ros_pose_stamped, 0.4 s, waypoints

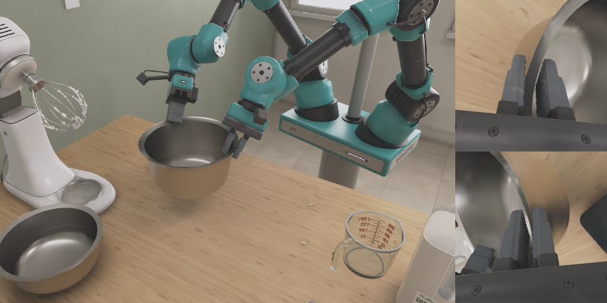R 781 -121 187, 59 39 -70, -30 -70 -65, 8. L 768 73 170, 62 2 -78, 51 -77 38, 15. Camera 1290 572 641, -60 -58 -55, -70 71 0
right_pose: {position: {x: 0.7805, y: -0.1211, z: 0.1865}, orientation: {x: -0.887, y: 0.252, z: -0.252, w: 0.293}}
right_gripper: {position: 0.0081}
left_pose: {position: {x: 0.7680, y: 0.0726, z: 0.1696}, orientation: {x: 0.887, y: 0.322, z: 0.314, w: 0.101}}
left_gripper: {position: 0.0154}

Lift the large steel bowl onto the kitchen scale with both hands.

right_pose: {position: {x: 0.6999, y: -0.2292, z: 0.1835}, orientation: {x: -0.899, y: 0.206, z: -0.242, w: 0.300}}
right_gripper: {position: 0.0004}
left_pose: {position: {x: 0.6715, y: -0.0378, z: 0.1666}, orientation: {x: 0.877, y: 0.352, z: 0.315, w: 0.088}}
left_gripper: {position: 0.0002}
